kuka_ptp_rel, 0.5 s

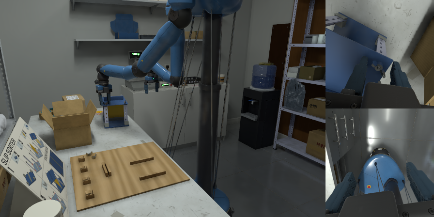R joints 52 -9 121 0 -112 0, 260 -442 187, 0 0 -100, -78 -62 0, 94. L joints -34 38 54 0 -92 159, 553 -105 179, 0 0 -100, 82 57 0, 43. Torso joints 774. Base. Camera 146 1368 573, 1 -96 -28, -100 -1 0

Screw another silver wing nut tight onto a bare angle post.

L: PTP_REL {A1 0.01, A2 -0.02, A3 0.00, A4 0.11, A5 -0.08, A6 8.76}
L: GRIP(0.0)
